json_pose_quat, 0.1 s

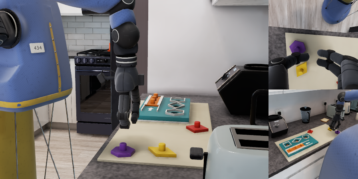R 708 -270 75, -1 7 -100, -32 95 7, 21, tips 0 -23 159, 15 21 160, -15 21 161. Camera 1178 -1111 370, -46 87 -19, 88 47 0
{"arm": {"position": [0.708, -0.270, 0.075], "rotation": [0.001, 0.162, -0.986, -0.036], "gripper": 0.021, "thumb": [0.000, -0.023, 0.159], "index": [0.015, 0.021, 0.160], "middle": [-0.015, 0.021, 0.161]}}

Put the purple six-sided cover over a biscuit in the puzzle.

{"arm": {"position": [0.721, -0.315, 0.064], "rotation": [0.003, 0.158, -0.987, -0.027], "middle": [-0.015, 0.022, 0.160]}}
